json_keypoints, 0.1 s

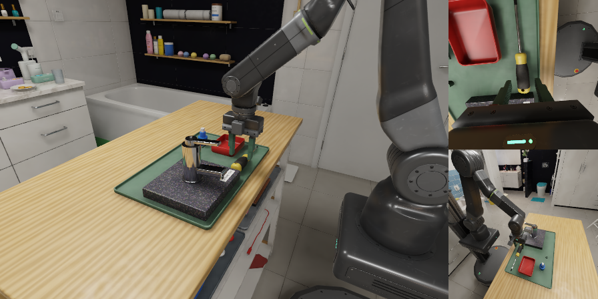R 482 -50 60, 0 0 -100, -100 1 0, 49. Base. Camera 240 570 419, 38 -80 -47, -89 -45 3
{"arm": {"points": [481.8, -50.1, 180.0, 516.5, -50.1, 60.0, 447.2, -49.2, 60.0]}, "base": [0.0, 0.0, 0.000]}

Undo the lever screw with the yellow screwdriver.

{"arm": {"points": [482.4, -40.8, 151.3, 517.3, -40.5, 31.4, 447.9, -39.7, 31.3]}, "base": [-0.1, 0.2, 0.000]}
